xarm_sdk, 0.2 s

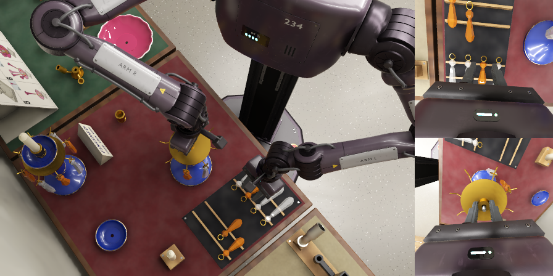R 322 -103 232, 1 -1 -100, 100 -4 1, 25. L 329 95 70, 31 -15 -94, -44 -90 0, 36. Base. Camera 656 92 1387, -30 -13 -95, -44 90 2
right.set_servo_cartesian([321.7, -103.0, 231.6, 179.6, 0.3, 87.6])
right.set_gripper_position(197)
left.set_servo_cartesian([329.0, 94.6, 70.3, 179.9, -20.1, -25.8])
left.set_gripper_position(281)
base.move(0.0, 0.0, 0.0)

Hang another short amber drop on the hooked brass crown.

right.set_servo_cartesian([321.5, -102.8, 231.9, 179.5, 0.2, 87.6])
right.set_gripper_position(0)
left.set_servo_cartesian([329.0, 94.3, 55.8, 179.9, -20.1, -25.9])
